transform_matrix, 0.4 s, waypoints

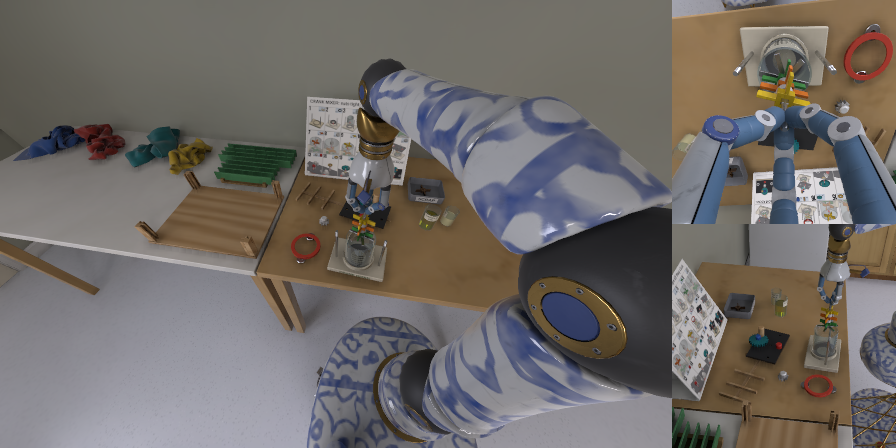R 384 130 244, 0 0 -100, 62 78 0, 0, tips 0 -7 146, 7 4 146, -7 4 146. Base. Camera 16 160 624, 63 7 -77, 11 -99 0
matrix: -0.783 0.622 0.003 0.384 0.622 0.783 0.002 0.130 -0.001 0.003 -1.000 0.244; gripper: 0.000; thumb: 0.000 -0.007 0.146; index: 0.007 0.004 0.146; middle: -0.007 0.004 0.146
base: 0.000 0.000 0.000

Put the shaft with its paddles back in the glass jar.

matrix: -0.783 0.622 0.002 0.385 0.622 0.783 0.003 0.130 0.001 0.003 -1.000 0.224; gripper: 0.034; thumb: 0.000 0.019 0.127; index: -0.025 -0.014 0.116; middle: 0.024 -0.015 0.116
